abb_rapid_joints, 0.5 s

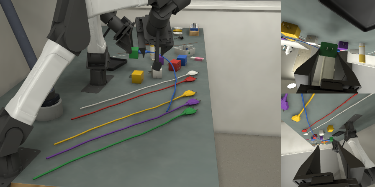R joints 50 40 44 68 46 -54, 314 148 981, -32 70 -64, -91 -42 0, 56. L joints -98 -19 134 65 41 -89, 134 495 889, 75 11 -66, -15 99 0, 49. Camera 553 -894 1297, -24 89 -39, 97 26 -1
T_ROB_R: MoveAbsJ [50.2,40.2,44.3,68.2,46.3,-53.5], vmax, fine, tool0;
T_ROB_R: g_MoveTo 56.2;
T_ROB_L: MoveAbsJ [-97.7,-19.4,133.7,64.8,41.1,-89.0], vmax, fine, tool0;
T_ROB_L: g_MoveTo 49.1;

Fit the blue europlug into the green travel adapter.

T_ROB_L: MoveAbsJ [-120.1,-16.5,134.0,64.0,40.5,-91.7], vmax, fine, tool0;
T_ROB_L: g_MoveTo 39.1;
